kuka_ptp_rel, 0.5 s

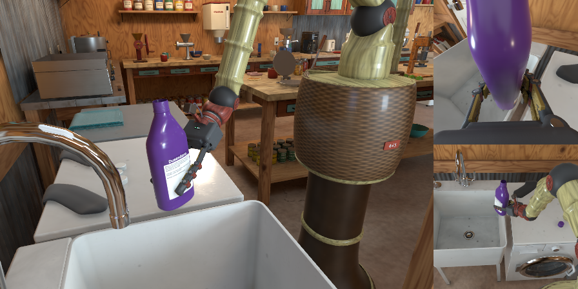R joints 84 37 44 82 139 43 19, 234 -712 124, 52 -66 -54, -81 -58 -8, 58. Torso joints 402. Camera 832 -795 463, -88 29 -38, 32 95 -1

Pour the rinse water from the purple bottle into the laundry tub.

PTP_REL {A1 -8.97, A2 -4.22, A3 1.75, A4 5.97, A5 2.49, A6 0.44, A7 5.43}
GRIP(50.1)
